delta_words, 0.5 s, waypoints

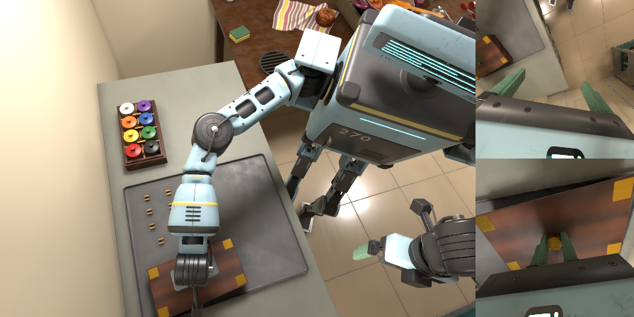R -48 872 61, 0 100 0, -93 0 -37, 24. L 354 590 65, -1 100 0, 95 1 -32, 110. Base. Camera 946, 7 89 45, 100 -8 0

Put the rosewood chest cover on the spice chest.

R left 9 up 75 away 15 ccw 3 close 24 L right 0
